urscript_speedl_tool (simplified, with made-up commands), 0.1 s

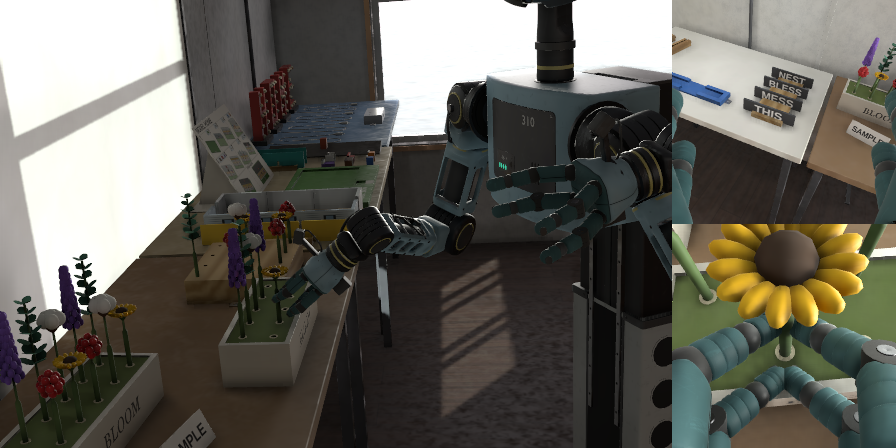R -142 633 1575, -76 64 15, 20 0 98, 1, tips 20 -8 130, 19 10 131, -19 5 129, -19 -5 129. L 193 316 999, -95 23 -20, -24 -13 96, 112, tips 19 66 131, 19 -66 131, -19 -66 131, -19 66 131. Base. Camera 752, -2 29 96, 100 8 0

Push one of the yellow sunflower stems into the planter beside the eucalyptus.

right: speedl(in_tool([0.016, 0.001, -0.022, 0.00, 0.00, 0.00]), a=5)
right: rq_move(255)
right: set_thumb([0.001, -0.094, 0.069])
right: set_index([0.000, 0.141, 0.130])
right: set_middle([0.000, 0.119, 0.120])
right: set_ring([0.000, -0.119, 0.119])
left: speedl(in_tool([0.000, 0.000, 0.000, 0.00, 0.00, 0.00]), a=5)
left: rq_move(0)
left: set_thumb([0.000, 0.000, 0.000])
left: set_index([0.000, 0.000, 0.000])
left: set_middle([0.000, 0.000, 0.000])
left: set_ring([0.000, 0.000, 0.000])
set_base([0.000, 0.000, 0.00])
